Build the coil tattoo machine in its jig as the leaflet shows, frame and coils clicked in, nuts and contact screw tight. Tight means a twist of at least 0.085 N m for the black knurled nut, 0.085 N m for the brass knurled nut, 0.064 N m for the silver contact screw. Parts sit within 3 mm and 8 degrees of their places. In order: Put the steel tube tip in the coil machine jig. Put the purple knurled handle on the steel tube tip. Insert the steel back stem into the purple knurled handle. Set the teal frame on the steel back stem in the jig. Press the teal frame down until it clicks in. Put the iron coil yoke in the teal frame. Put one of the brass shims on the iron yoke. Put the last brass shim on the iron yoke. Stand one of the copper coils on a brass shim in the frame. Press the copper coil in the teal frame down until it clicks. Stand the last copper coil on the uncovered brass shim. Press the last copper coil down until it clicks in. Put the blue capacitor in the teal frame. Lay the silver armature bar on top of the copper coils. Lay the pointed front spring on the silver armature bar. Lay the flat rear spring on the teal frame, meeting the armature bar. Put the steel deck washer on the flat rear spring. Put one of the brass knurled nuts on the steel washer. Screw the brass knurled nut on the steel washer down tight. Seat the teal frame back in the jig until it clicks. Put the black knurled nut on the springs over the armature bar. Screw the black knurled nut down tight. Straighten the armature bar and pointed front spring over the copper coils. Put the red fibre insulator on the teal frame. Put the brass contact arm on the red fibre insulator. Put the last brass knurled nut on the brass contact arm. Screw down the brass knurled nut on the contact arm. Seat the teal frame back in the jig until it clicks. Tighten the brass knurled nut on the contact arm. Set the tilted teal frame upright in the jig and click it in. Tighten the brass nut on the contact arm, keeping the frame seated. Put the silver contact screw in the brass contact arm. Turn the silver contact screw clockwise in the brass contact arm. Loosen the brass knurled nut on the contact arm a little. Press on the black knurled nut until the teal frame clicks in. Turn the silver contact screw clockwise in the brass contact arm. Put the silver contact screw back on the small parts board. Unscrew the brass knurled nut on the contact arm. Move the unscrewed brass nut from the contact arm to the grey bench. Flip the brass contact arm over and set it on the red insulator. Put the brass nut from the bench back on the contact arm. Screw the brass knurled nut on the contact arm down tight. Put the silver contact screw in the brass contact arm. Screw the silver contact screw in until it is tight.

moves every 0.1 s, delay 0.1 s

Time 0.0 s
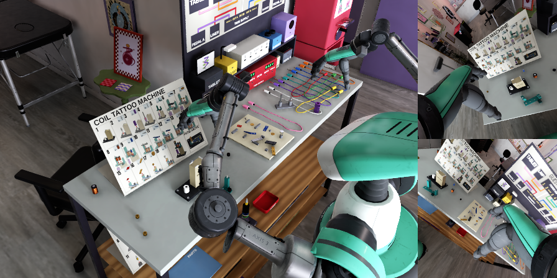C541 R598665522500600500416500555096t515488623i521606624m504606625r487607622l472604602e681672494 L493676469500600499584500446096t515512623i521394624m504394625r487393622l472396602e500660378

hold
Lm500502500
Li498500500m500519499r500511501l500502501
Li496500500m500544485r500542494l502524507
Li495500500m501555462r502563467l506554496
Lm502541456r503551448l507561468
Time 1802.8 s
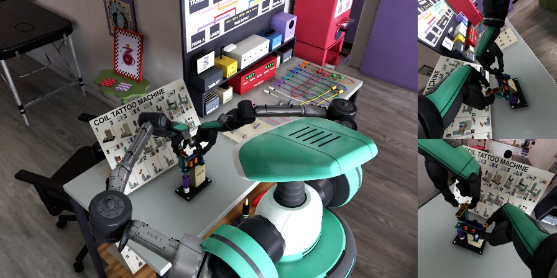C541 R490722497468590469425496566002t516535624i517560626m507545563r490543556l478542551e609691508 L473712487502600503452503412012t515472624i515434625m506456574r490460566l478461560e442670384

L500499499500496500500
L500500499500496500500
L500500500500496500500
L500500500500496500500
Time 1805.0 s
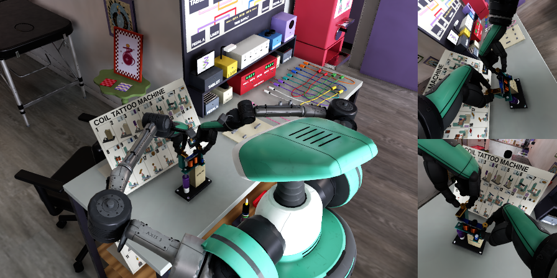C541 R490722497468590469425496566002t516535624i517560626m507545563r490543556l478542551e609691508 L473712487502600503462503407004t515467624i515440626m506456574r490460566l478461560e442668382

Lt501498499i501504498
Lt501494498i501508497m500500498r500500498l501499498
Lt501492497i501509496m500500497r500500497
Li501509497l501500497
Lm500500497r500500497l501500497
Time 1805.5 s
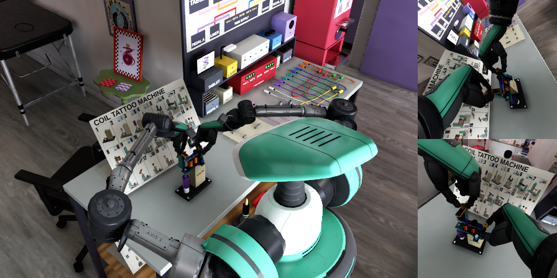C541 R490722497468590469425496566002t516535624i517560626m507544563r490543556l478542551e609691508 L473712487502600503462503407002t515466624i516442625m506456572r490460564l479460558e442668383

Lm500500497r500500497
Lm500500497r500500497l500500498
Lm500500497r500500497l500500498
hold
Lm500500497r500499497l500499498
hold
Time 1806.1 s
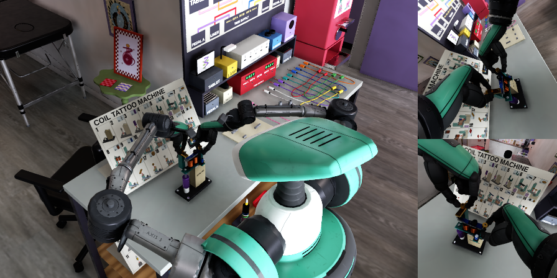C541 R490722497468590469425496566002t516535624i517560626m507544563r490543556l478542551e609691508 L473712487502600503462503407003t515466624i516442625m506455567r490460559l479460553e442668383

Lm500500497l500499498
hold
Lt502489497i502511496m500500498r499499499l500499499
Lt503480493i504520492r499498500l500499500
Lt504471488i506529486
Lt504471487r500499499
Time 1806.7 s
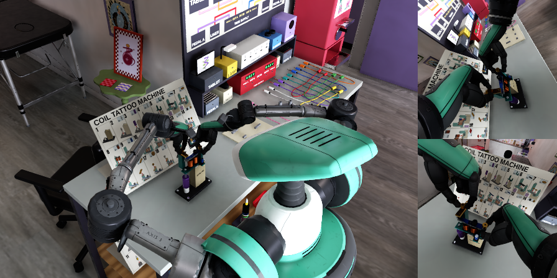C541 R490722497468590469425496566002t516535624i517560626m507544563r490543556l478542551e609691508 L473712487502600503462503407001t515465624i519442625m506455564r490458557l478458552e442668383

Li503529485r500499499
Lt506472487l500500499
Lm500499499
Rt503518494
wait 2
L499500500501506500500
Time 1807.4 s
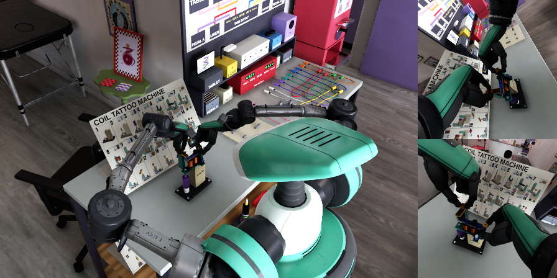C541 R490722497468590469425496566003t516535624i517560626m507544563r490543556l478542551e609691508 L473712487502600503462503408001t514465624i516443625m506455563r490457556l478458551e442668382

L499499500501511500500
L499500500500509500500
hold
hold
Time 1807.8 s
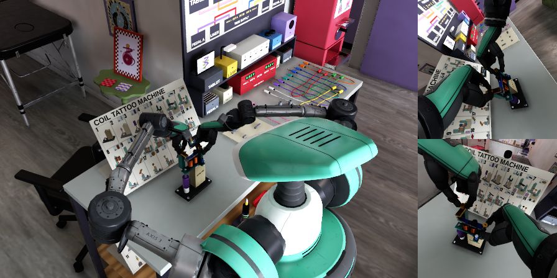C541 R490722497468590469425496566003t516535624i517560626m507544563r490543556l478542551e609691508 L473712487502600503453504412001t515465624i516443625m506455562r490457556l478458551e442671384

L500499499500506500500e501501504
L500499499500511500500
L500500500500510500500
hold
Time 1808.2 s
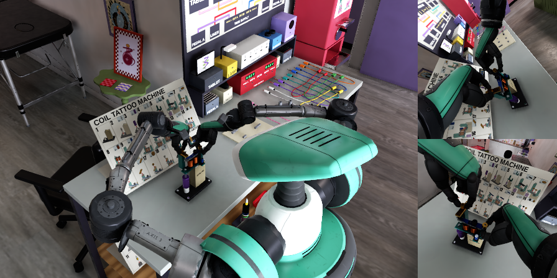C541 R490722497468590469425496566003t516535624i517560626m507544563r490543556l478542551e609691508 L473712487502600503446503416001t516464624i516442625m506455562r490457556l478458551e442671385

L500499499
hold
hold
L500500499500506500500
L500500499500511500500
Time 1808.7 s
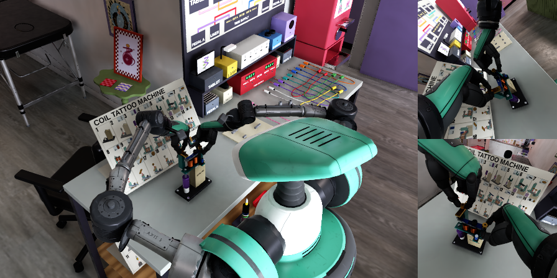C541 R490722497468590469425496566003t516535624i517560626m507544563r490543556l478542551e609691508 L473712487502600503443503418001t517465624i516443625m506455562r490457556l478458551e442672386

L500500499500509499500
hold
L500499499500501500500
hold
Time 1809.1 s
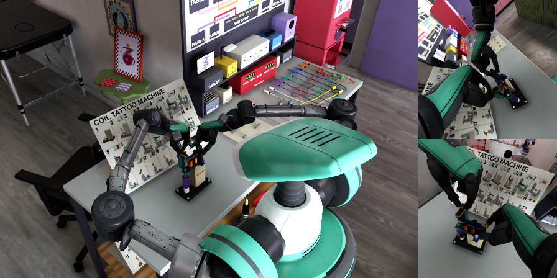C541 R490722497468590469425496566003t516535624i517560626m507544563r490543556l478542551e609691508 L473712487503600503435504424001t518464624i516442625m506455562r490457556l478458551e443674387

hold
L500499499500506500500t501472487
L500499499500511500500
L501500499500510500500
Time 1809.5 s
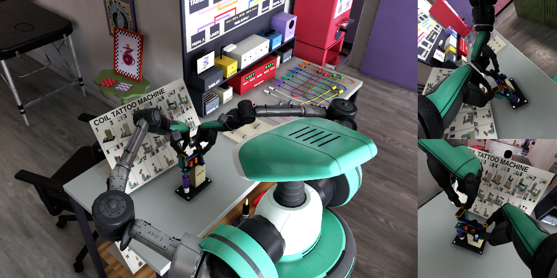C541 R490722497468590469425496566003t516535624i517560626m507544563r490543556l478542551e609691508 L473712487503600502433504426001t518464624i516442625m506455562r490457556l478458551e443675388

hold
Lt499472487
hold
hold
L500499499500506500500
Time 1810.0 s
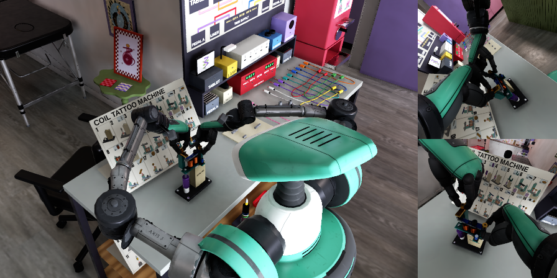C541 R490722497468590469425496566003t516535624i517560626m507544563r490543556l478542551e609691508 L473712487503600502426504432001t518464624i516442625m506455562r490457556l478458551e444676390

L500499499500511500500e504500507
L501500499500509500500
L501500499500504500500
L500499499t498472488
